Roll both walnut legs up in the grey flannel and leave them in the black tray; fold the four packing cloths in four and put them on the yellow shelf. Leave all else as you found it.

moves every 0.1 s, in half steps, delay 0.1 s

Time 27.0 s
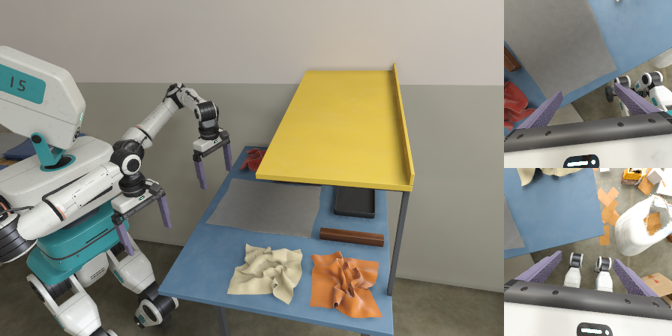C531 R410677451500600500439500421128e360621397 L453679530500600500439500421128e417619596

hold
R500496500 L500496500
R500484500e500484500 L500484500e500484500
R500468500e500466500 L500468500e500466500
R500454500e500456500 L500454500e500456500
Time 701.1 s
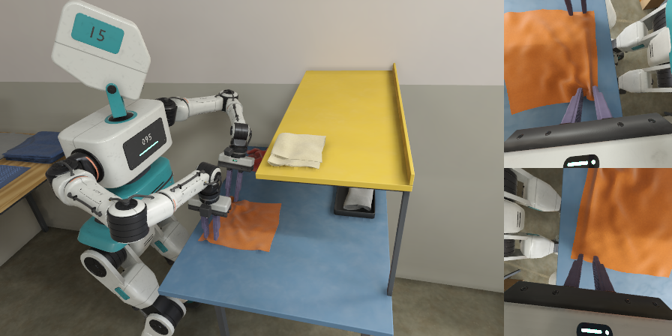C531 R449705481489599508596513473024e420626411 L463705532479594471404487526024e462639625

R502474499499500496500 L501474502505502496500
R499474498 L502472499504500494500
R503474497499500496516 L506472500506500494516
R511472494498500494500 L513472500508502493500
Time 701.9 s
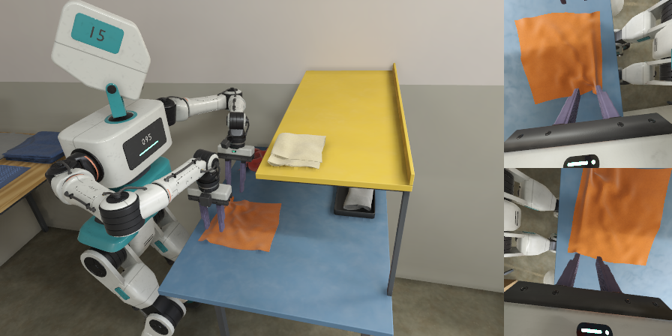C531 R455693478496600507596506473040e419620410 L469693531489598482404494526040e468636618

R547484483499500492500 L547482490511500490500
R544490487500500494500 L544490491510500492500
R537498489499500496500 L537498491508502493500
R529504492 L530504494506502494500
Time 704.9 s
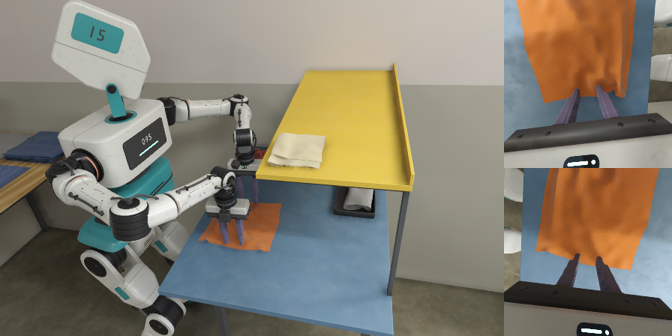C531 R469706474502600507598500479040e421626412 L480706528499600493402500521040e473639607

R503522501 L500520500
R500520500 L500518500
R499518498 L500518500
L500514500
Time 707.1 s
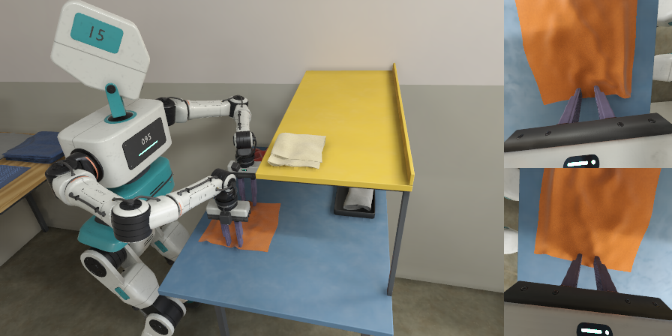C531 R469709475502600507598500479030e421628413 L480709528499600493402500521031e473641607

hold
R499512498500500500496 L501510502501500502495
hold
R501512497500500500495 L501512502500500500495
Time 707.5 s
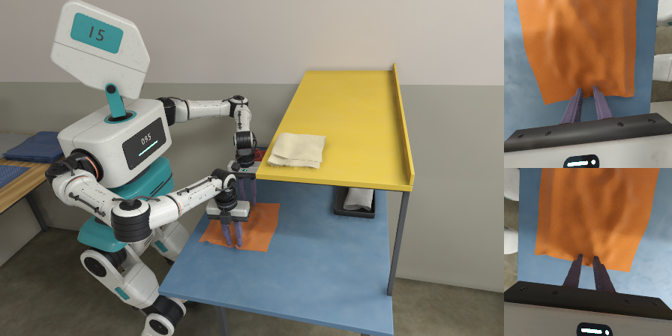C531 R469709475502600507598499479026e421628413 L480709528499600494402500522026e473641607

hold
R501510497500500500495 L500512500500500500495
hold
R501512497500500500495 L501514502501498502495
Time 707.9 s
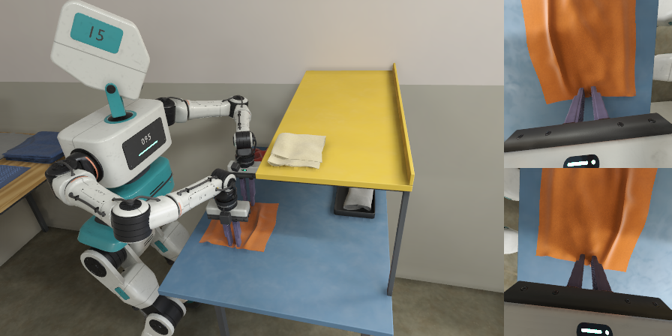C531 R469709475502600507598500479017e421628413 L480709528499600494402500522017e473641607

hold
R499510498500500500494 L501514502500500500494
R499510498500500500494 L501514502500500500494
R499512498
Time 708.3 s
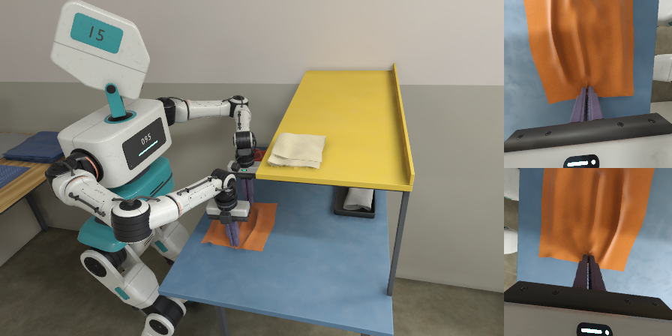C531 R469709475502600507598499479004e421628413 L480709528499600494402500521005e473641607

L501512502
hold
hold
hold
R499510498
hold
R499512498
hold
hold
hold
R499510498
hold
R499512498
hold
hold
hold
hold
hold
R499510498
hold
R499512498
hold
hold
hold
hold
R499510498
hold
R499512498
hold
hold
hold
hold
R499510498
hold
R499512498
hold
hold
hold
hold
hold
R499510498
hold
R499512498
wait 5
R499510498
hold
hold
L501510502
R499508498
R499506498 L501506502
R499502498 L501502502
R499496498 L503498501500500500495
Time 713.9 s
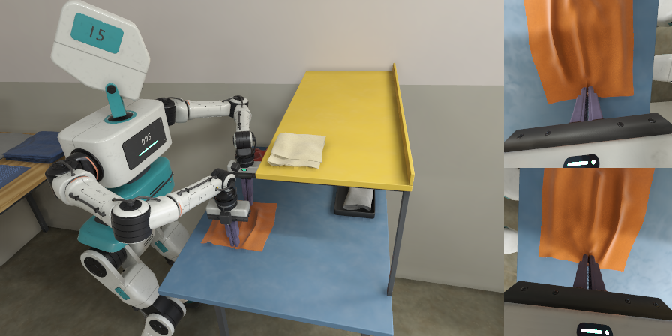C531 R469709475502600507598499479004e421628413 L480709528499600494402500521004e473641607

R499490498500500500495 L501490502
R500482500 L501482502
R500478500499502503500 L500478500
R498474501 L500474500
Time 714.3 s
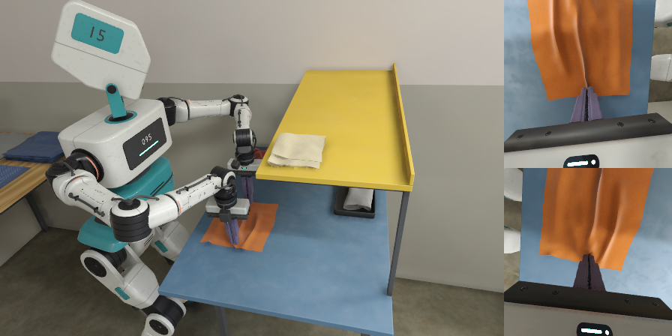C531 R469706475502600507598499479003e421627412 L480706528499600494402500521002e473640607

R498470501498500501500 L501470497
R500464500498500501500 L501466497503500501500
R500462500 L502464499503502501500
R500462500497502499500 L502460499502502499500
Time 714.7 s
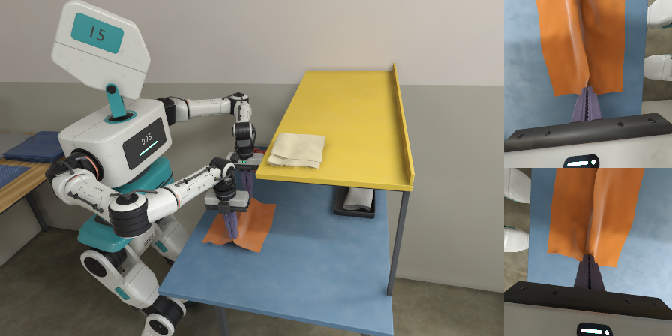C531 R469699475501600506598500478002e421623413 L481699528498600495402500521002e474637607

R500458500497504497500 L502458499501502496500
R499454498497504497500 L503454497500504494500
R499452496499504496500e492468496 L505452496501504496500
R497454499498504494500 L507452495501504496500
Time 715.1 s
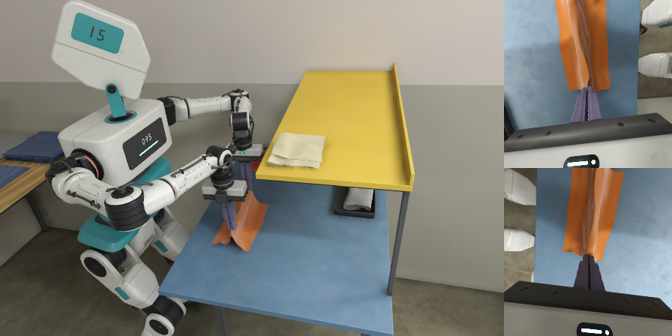C531 R469689474503600504597498476002e421619413 L481689528502600495403503524002e475634606

R497456499496504495500 L509456495500506494500
R499462496496510495500 L511464494499510492500
R497470497495516493500 L516470490497514492500
R492474496493520492500 L520474485497520491500
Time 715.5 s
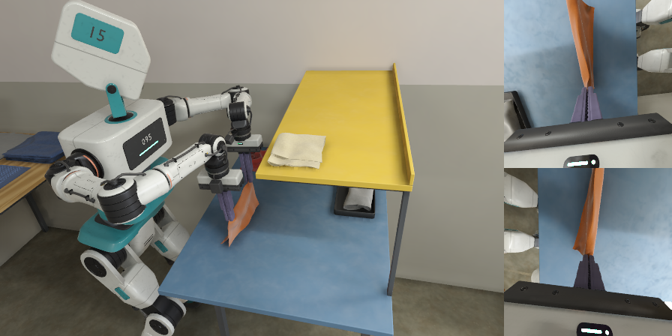C531 R468680474508600501595493470002e419612412 L483680526506600494405508529002e476629604

R490476495493524492500 L526476478496524489500
R488478496492526490500 L531478472495526487500e505484490
R487480494492526490500 L534480469495526487500
R485482493493526492500 L537482468495524487500
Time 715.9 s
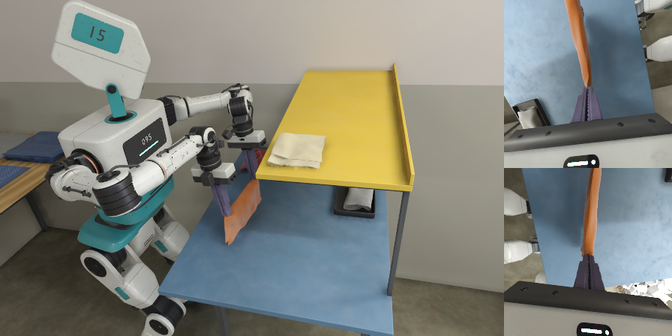C531 R466675473515599493587484454002e418607412 L489675521513599490412516546002e477627602

R487484492493526492500 L538484463496524489500
R488490491493526492500 L536488462496526489500
R492494490492526490500e500478511 L534492465495526487500
R495496491493524492500 L530496464494524489500
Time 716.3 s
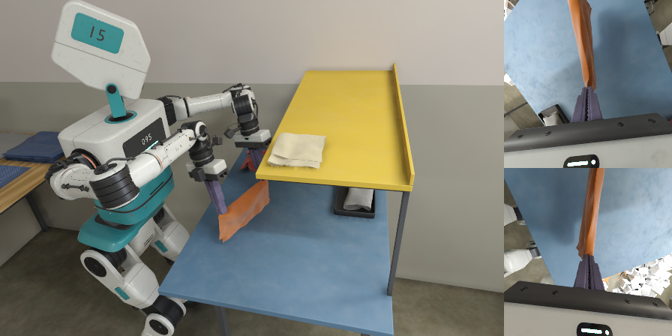C531 R463672471519597485575475439002e418603413 L497672513518597484424524561002e479626597

R497498491492520494500 L528500465493520492500
R500502487492520494500 L527502461491520493500
R500502487491520493500 L526502459491520493500
R498504488491520493500 L523504458491520493500
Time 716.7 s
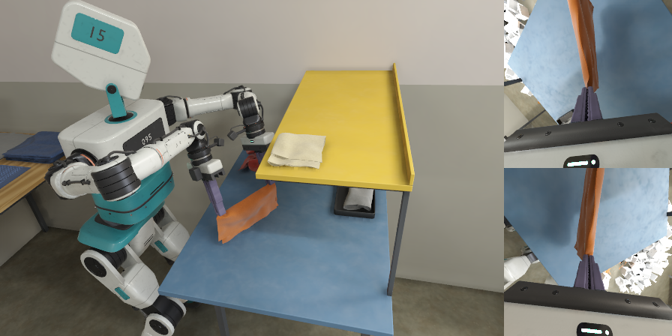C531 R463672469521595475563467430002e419600416 L503672505521595476437532570002e480627594

R498506488494520494500 L522506459491520493500
R500508487494518494500 L520508461491518493500
R500508487494516494500 L517508464492516494500
R499506492494512496500 L511506471494512496500
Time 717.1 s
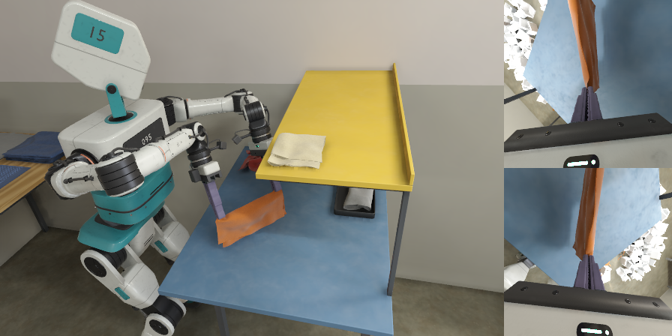C531 R463673466522592467551461424002e420599419 L508673497521592467449539576002e480629591

R500506494497510497500 L508504480497508497500
L505504490
L501502497499502498500
L500500500
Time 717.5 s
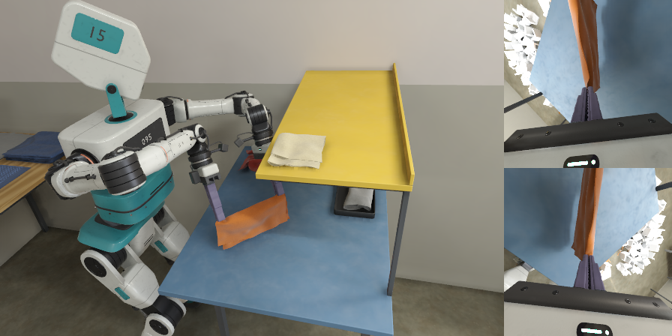C531 R463674465522591464546458421002e421599420 L509674493521591464453542578002e481630589

hold
hold
hold
hold
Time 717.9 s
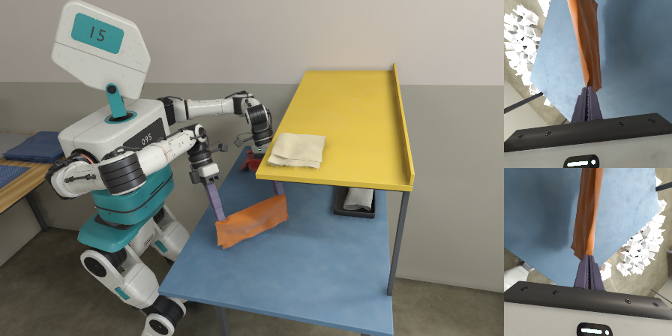C531 R463674465522591464546458422002e421599420 L509674493521591464454542578002e481631589

hold
hold
hold
R499504503498500501500 L500504500
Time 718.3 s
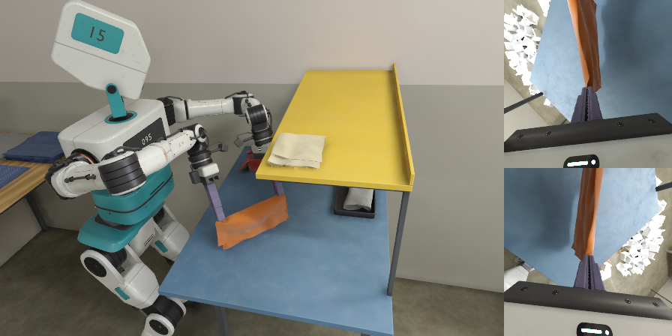C531 R463674465522591464546458422002e421599420 L509674493521591464454542578002e481631589

R497510503 L498510501497500499500
R496516506497502499500 L497516503
R494520508497502497500 L496520506496502499500
R492524513496502499500 L494524508
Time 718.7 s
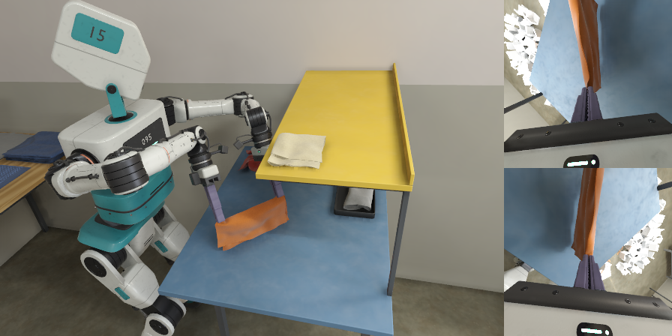C531 R462676466522590463545457422002e422600421 L509676493522590463454543578002e480632590

R491528516496500499500 L493528511497502497500
R490532518497500499500 L491532516
R487534524e517510526 L488534519497500499500
R484536527 L486536526
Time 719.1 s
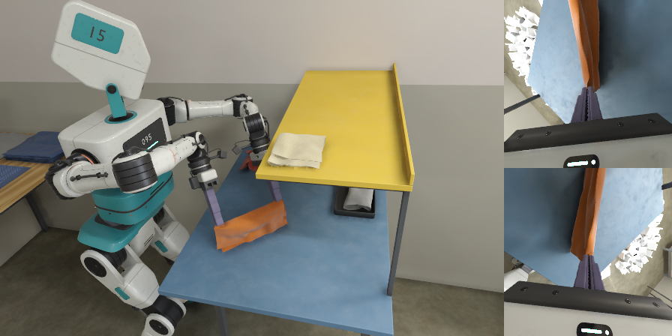C531 R460683469522589460544454423002e426603426 L507683496523589461456546577002e479635595

R483538529499500498500 L483538529
R483538531 L481538532
R483536531 L481536532
R483534531500500500500 L481534532
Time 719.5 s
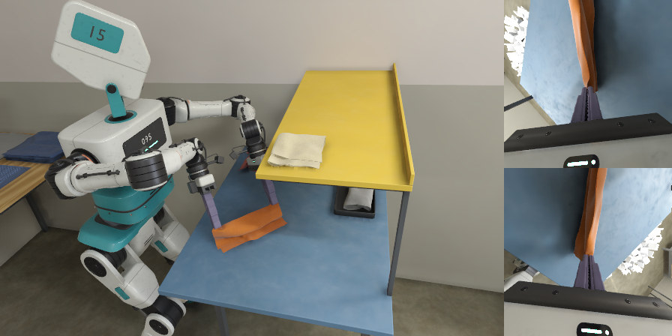C531 R456691476523589460544454423002e430606432 L503691503523589460456546577002e476639602

R481534530 L481534532
R481534530 L483534531e483500536
R483532531500500500500 L483532531498500501500e480504534
R483530531 L483528529e480506533
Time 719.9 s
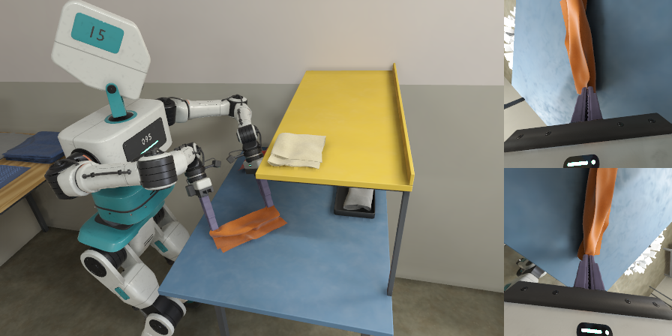C531 R453697482523588459544453423002e434611439 L500698509523589460456546577002e472641610

R485526529 L484526527
R485522524 L485522524
R488518519 L488518521
R491514516 L491516518
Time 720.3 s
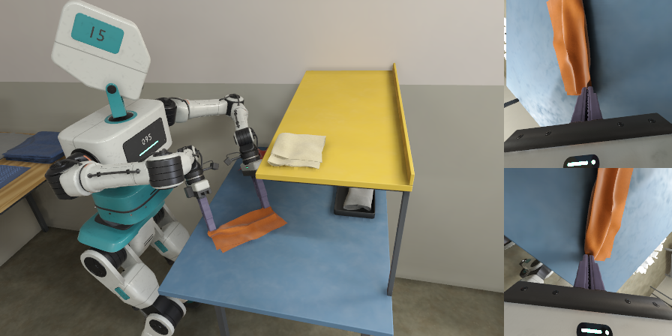C531 R449703488523588459544453424002e436615446 L497703514523588459456547576002e468642616

R492510513 L492512513
R495506510 L494508508
R498504505 L498504505
hold
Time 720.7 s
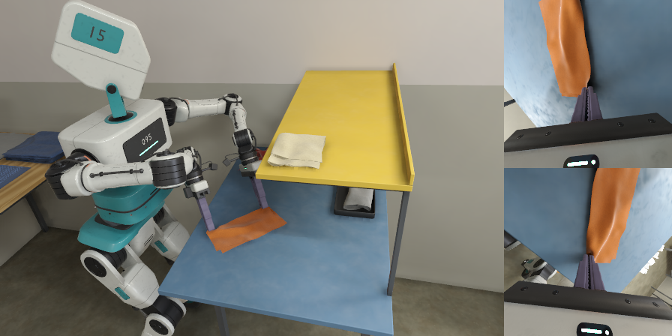C531 R448706491523588459544453423002e437617449 L495706518523588459456547576002e466642619

hold
L500500500
hold
R500500500500500500520 L500500500499500498520
L500498500501502497500
R500496500 L498496501
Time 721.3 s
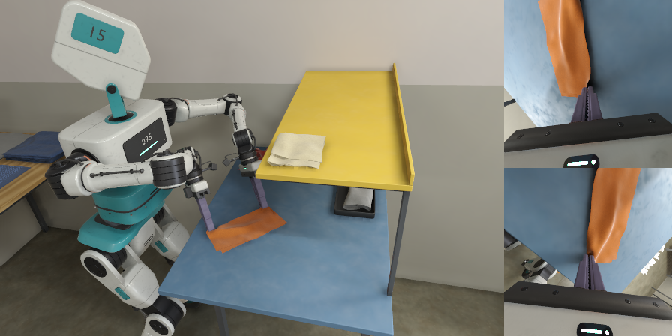C531 R447706491523588459544453423002e437617449 L495706518523588459456547576002e465642619

R500490500503502501500 L498490501504500501500
R499484503508502504500 L499484503508500504500
R499474503513500506500 L499474503511500507500
R499468503513498506522e489478463 L499468503513500508522
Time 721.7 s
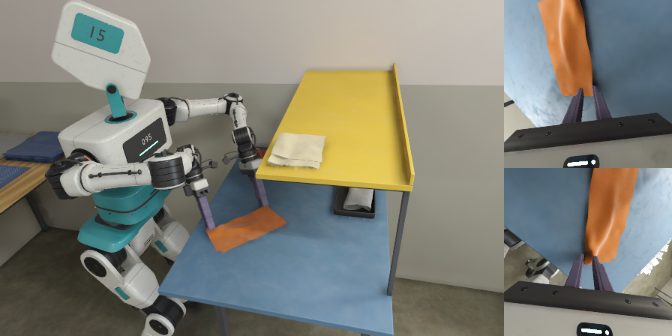C531 R447703492521590463545457421022e437617447 L494703518522590463456543579022e467641618

R499468503511496507500e489480470 L499468503513498508500
R501474502512494509500e488486466 L498472501512494509500
R509478495511486507500 L496476501508486510500
R515478488511478507500 L494480500506478511500
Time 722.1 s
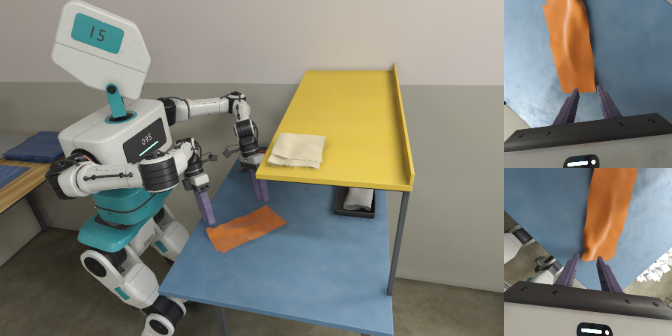C531 R447697492517594471549466420044e434613439 L494697519517594471452534581044e471638613

R521480482511474507500 L490482497506476511500
R529482475510474505500 L490482495506476511500
R534484469510474505500 L487482494506476511500
R536484468510476505500 L485484495506476511500
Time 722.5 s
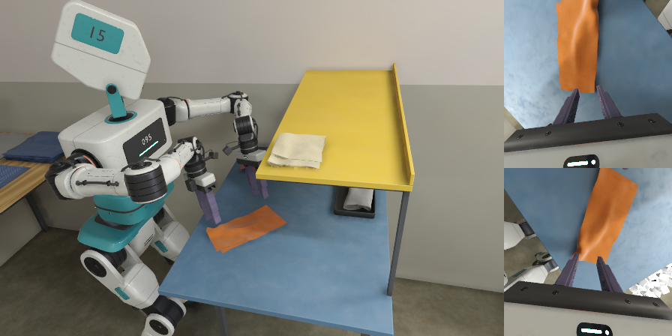C531 R453693487517597483566476429044e429612428 L492692518513597478434525571044e474636608

R538486470511476507500 L483486495506476511500
R537488472511474507500 L483488493506476511500
R536492475510474505500 L485492493506478511500
R532496482510474505503 L483496493504478511500
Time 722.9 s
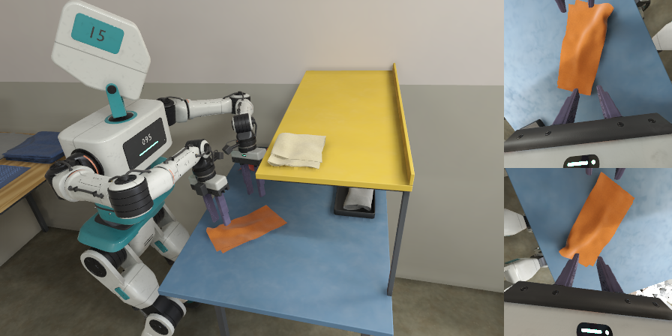C531 R460690482515599493578484439044e423613417 L489690517510598484422517560044e476635602

R528498488506474504500 L485498495503474509500
R525498493503474503500 L487498492500474506500
R523500494501472502500 L487500492499474504500
R525500493499472503500 L487500492499472503500e502498495
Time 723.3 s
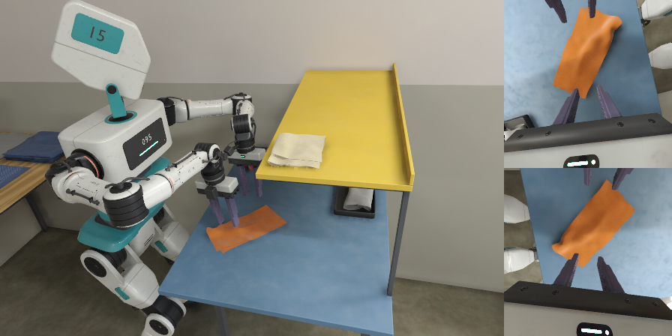C531 R466689479512599501589490455047e421616413 L486689516506599487411511545044e478635598

R524500496499472503500 L487500492497472503500e501496497
R522500497499472503500 L487500492497472503500
R522502497499472503500 L486502490499472504500
R522502497499472503500 L486502490499472503500
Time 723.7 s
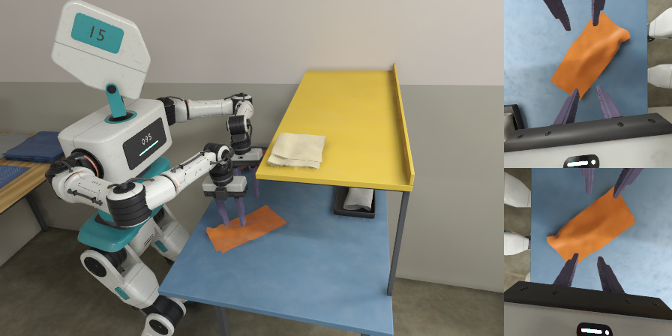C531 R472689477509600503597492478047e422617414 L482689514506599487403509522044e478635597

R520502497499472503500 L485502493499472503500
R520502497498472501500e508498512 L485502493497474503500
R520502497498472501500 L486504490497474503500
R521502499499472503500 L486504490497472503500
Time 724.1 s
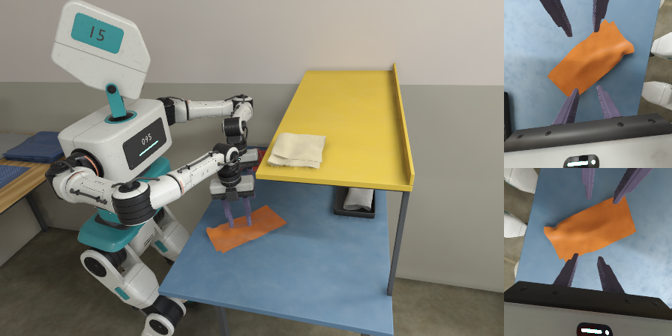C531 R476690477506600504600494500047e424618417 L479690512507599487400507502044e479636595

R519504500499472503500 L484504491499472503500
R518506502499472503500 L483504489499472503500
R517506505499474503500 L483506489499472504500
R517506505499474503500 L484508491498472505500
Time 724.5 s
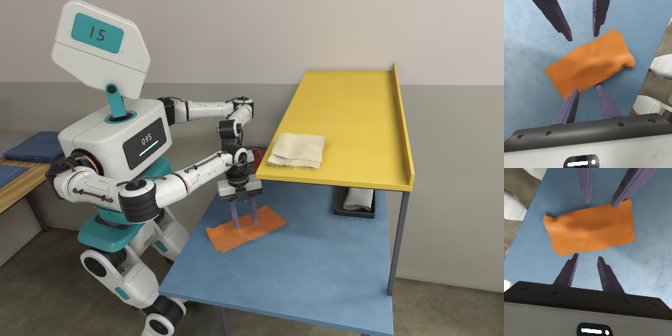C531 R481691477503600504598497521047e426619420 L476690509507599487402505480044e479637592

R517508505499472503500 L484508491497472503500
R515508507501472502500 L483508489499474503500
R513508508500474500500 L484508491499476503500
R512508509498478501500 L487508492499478503500
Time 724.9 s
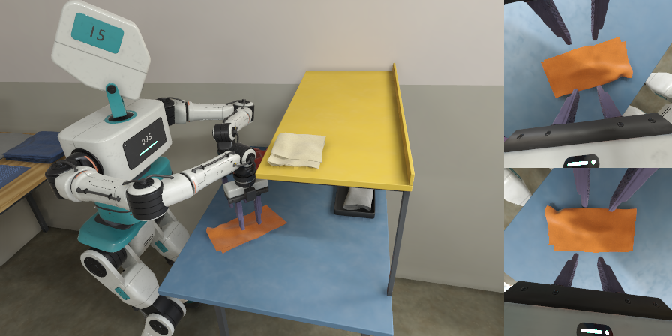C531 R484692478500600504591499541047e429621424 L472692507507599487408502460044e480639589

R509506507498484501500 L489506493498482501500
R506506504500490500500 L494504496498488501500
R503502501500494500500 L497502497
R501500502
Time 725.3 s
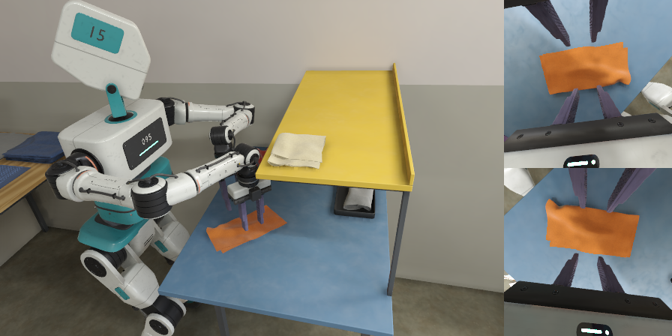C531 R486694480499600503586499551047e431622427 L470693506508599487414501450044e480640587

hold
hold
R501508502 L499504503
R499518504e501504502 L498508505
R498528507e502506506 L498512505e499500509
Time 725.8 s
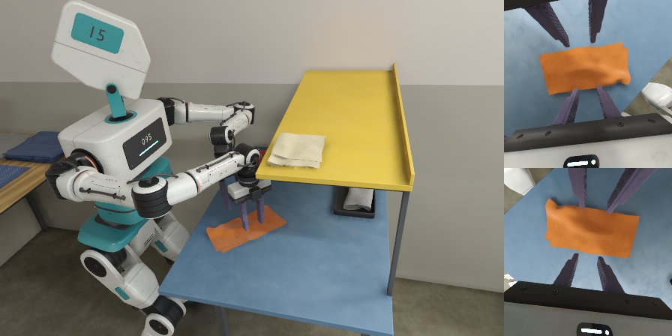C531 R486694480499600503586500551047e431623428 L470694506508599487414500450044e480640587

R497532510 L498514505e498500507
R497534510 L498514505500498500500
R499534509501500502500 L498516505
R500530506 L499516503
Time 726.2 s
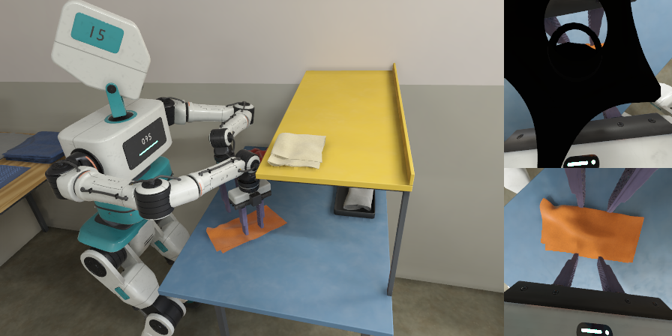C531 R485701482499600503586500551047e431625429 L469697507508599487414500449044e479641589

R499526504 L499514503
R497522503 L498514501
R499520503 L500514500
R500514500 L500510500
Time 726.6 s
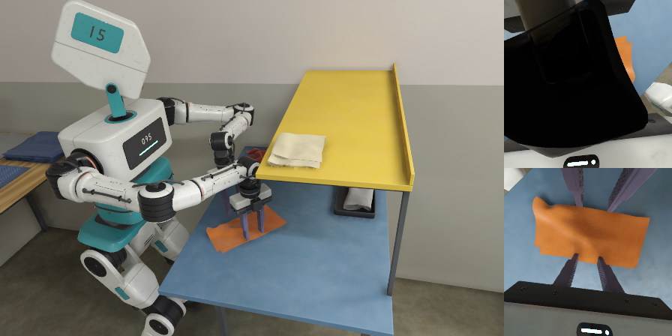C531 R485707483498600503586500551047e432628430 L469700508508599487414500449044e479643589

R500508500 L500506500
R499504503500500500497
R498504505
R494504508500500500500
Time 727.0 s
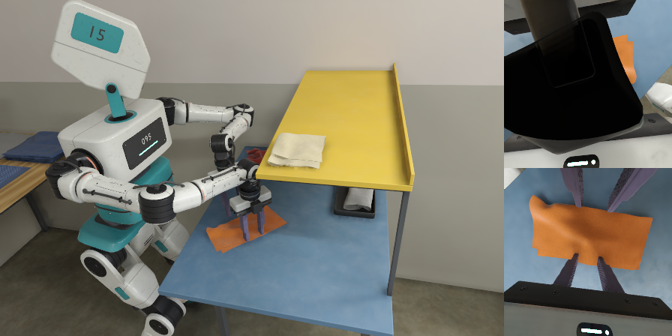C531 R485709483498600503586500551047e432630430 L469701508508599487414500449044e479643590

R492502513500500500496
R490502514500500500509
R492502513
R494498508
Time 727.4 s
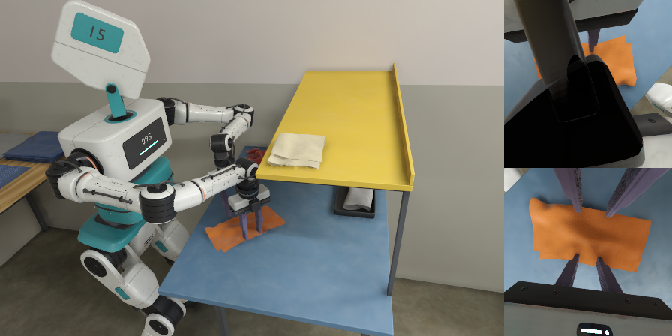C531 R484709485498600503586500551043e432629431 L469701508508599487414500449044e479644590

R497494503
R500492500 L500502500501500502500
R502490499
R504492494 L501504497501500502500
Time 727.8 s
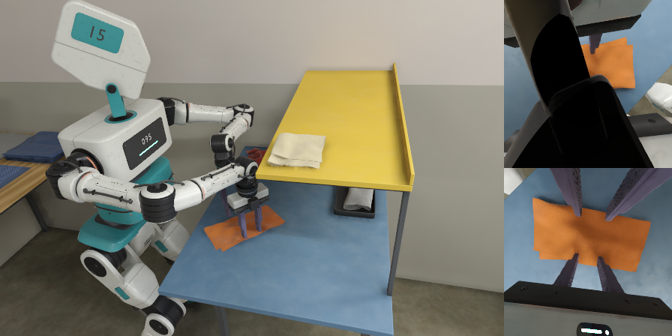C531 R483708486498600503586500551046e432629431 L469701508508599487414500449044e479644589

R508496487 L503508497503500501500
R510500482 L502512495503500501500
R510502480 L504514494503500501500
R509500482 L504512494
